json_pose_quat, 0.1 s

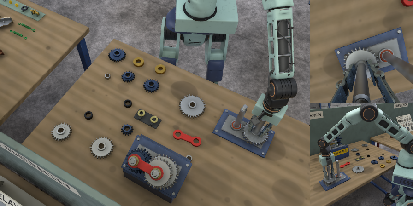R 554 226 68, 0 1 -100, -50 -86 -1, 34. Base. Camera 1111 -132 1131, -52 -3 -85, -6 100 0
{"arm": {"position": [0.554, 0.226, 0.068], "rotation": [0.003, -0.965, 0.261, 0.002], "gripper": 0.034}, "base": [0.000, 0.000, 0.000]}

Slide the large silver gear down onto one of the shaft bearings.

{"arm": {"position": [0.554, 0.226, 0.069], "gripper": 0.049}}
